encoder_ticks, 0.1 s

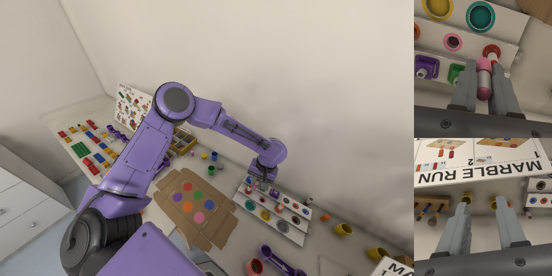R joints 170 -20 -29 112 48 -83 -22, 417 -339 319, 0 1 -100, -18 98 1, 33. L joints 123 13 47 95 -36 -70 83, 491 52 118, -1 1 -100, -7 100 1, 19. Torso joints 714. Base. Head 35 42. Camera 119 48 657, 61 43 -67, 57 -82 0
3978,1826,1723,3320,2591,1105,1795,33,3444,2198,2587,3130,1636,1257,2989,19,714,0,0,2048,2446,2525

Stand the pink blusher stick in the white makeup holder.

3978,1826,1723,3319,2592,1103,1797,33,3369,2111,2611,3047,1610,1281,2957,0,714,0,0,2048,2444,2525
